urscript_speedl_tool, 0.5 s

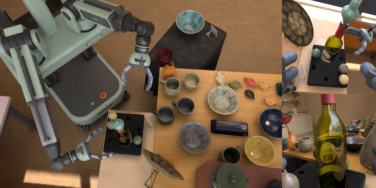R -228 1242 268, 91 0 42, 42 0 -91, 120, tips 0 -70 146, 12 67 147, -12 67 147. L -67 1027 473, -19 66 -73, -98 -18 9, 87, tips 0 53 146, 12 -52 147, -12 -52 147. Camera 1988, -4 92 39, 100 4 0

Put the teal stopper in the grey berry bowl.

speedl(in_tool([0.000, 0.000, 0.000, 0.00, 0.00, 0.00]), a=5) # right
rq_move(12) # right
set_thumb([0.000, 0.000, 0.000]) # right
set_index([0.000, 0.000, 0.000]) # right
set_middle([0.000, 0.000, 0.000]) # right
speedl(in_tool([0.100, 0.069, 0.138, -0.14, 0.26, 0.47]), a=5) # left
rq_move(77) # left
set_thumb([0.000, 0.000, 0.000]) # left
set_index([0.000, 0.000, 0.000]) # left
set_middle([0.000, 0.000, 0.000]) # left
